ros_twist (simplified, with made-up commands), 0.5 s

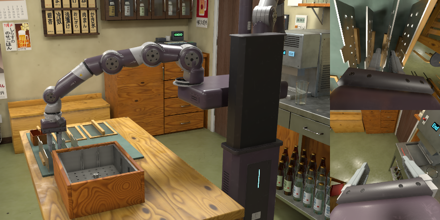R 372 -446 1180, 84 -22 -50, -11 -96 24, 94. L 208 737 884, 0 3 -100, 0 100 3, 26. Base. Camera -1310 958 1464, 87 -42 -28, -43 -90 0

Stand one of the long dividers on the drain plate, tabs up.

right_twist: {linear: {x: 0.000, y: 0.000, z: 0.000}, angular: {x: 0.00, y: 0.00, z: 0.00}}
right_gripper: {position: 0.094}
left_twist: {linear: {x: 0.001, y: -0.001, z: 0.005}, angular: {x: 0.00, y: 0.00, z: 0.00}}
left_gripper: {position: 0.000}
cmd_vel: {linear: {x: 0.000, y: 0.000}, angular: {z: 0.000}}
